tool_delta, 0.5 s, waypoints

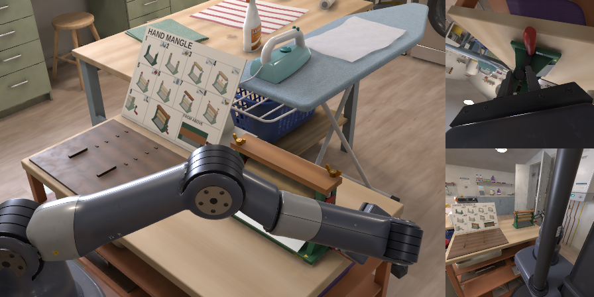R 220 774 866, -25 55 80, -57 58 -58, 28. Base. Camera 860, -2 55 84, 100 4 0

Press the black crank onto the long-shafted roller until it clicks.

R501501489500500499513
